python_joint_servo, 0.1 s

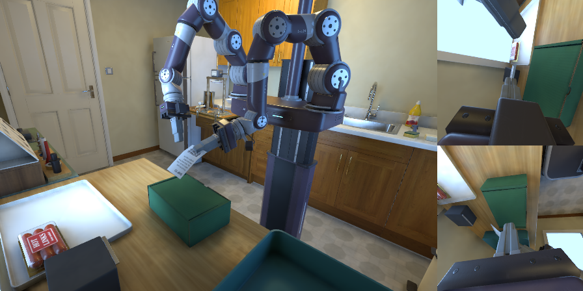R joints 3 42 -2 117 -113 -30 22, 471 -109 235, 17 46 -87, -98 -1 -20, 0. L joints -31 25 58 101 14 -71 -82, 469 0 226, 89 -27 -37, -39 0 -92, 0. Torso joints 888. Base. Camera 852 492 469, -65 -68 -34, -73 68 4
right.servo_j([0.057, 0.740, -0.034, 2.042, -1.975, -0.530, 0.386])
right.gripper.move(0.000)
left.servo_j([-0.547, 0.428, 1.012, 1.762, 0.244, -1.248, -1.439])
left.gripper.move(0.000)
torso.move(0.888)
base.move(0.000, 0.000, 0.000)

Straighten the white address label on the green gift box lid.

right.servo_j([0.009, 0.872, -0.079, 1.873, -2.109, -0.546, 0.596])
left.servo_j([-0.565, 0.585, 1.042, 1.622, 0.281, -1.319, -1.441])
